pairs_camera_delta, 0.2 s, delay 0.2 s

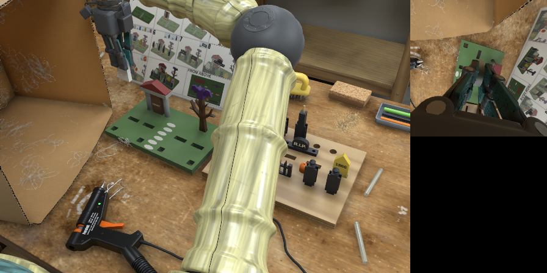R -216 -199 1095, 5 76 65, 56 -56 61, 11. Base. Camera 782, -4 -75 -66

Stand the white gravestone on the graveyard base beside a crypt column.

position x=+2 y=+40 z=+35 rotation rx=+0.0 ry=+0.0 rz=+0.1 grip=-5
